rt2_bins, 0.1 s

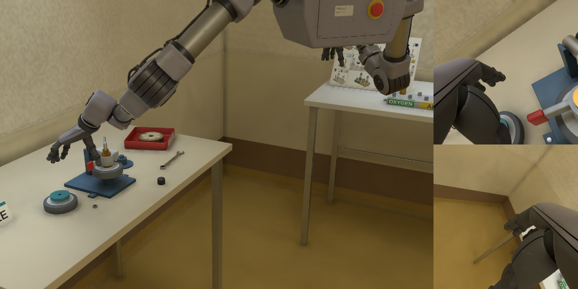R 522 -339 325, 0 0 -100, 100 0 0, 96, tips 15 -12 123, 26 105 124, 5 106 125, -16 106 122, -40 102 103. L 335 655 124, 1 0 -100, -63 -78 0, 96, tips 15 22 118, 27 -114 121, 5 -117 119, -17 -117 116, -42 -111 96. Base. Camera -1126 723 737, 88 -31 -37, -33 -94 0

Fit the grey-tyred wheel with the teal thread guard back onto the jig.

0 128 128 128 128 128 128 0 128 128 128 128 128 128 128 128 128 128 128 128 128 128 128 121 141 118 128 128 130 0 128 128 128 128 128 128 128 128 128 128 128 128 128 128 128 128 128 128
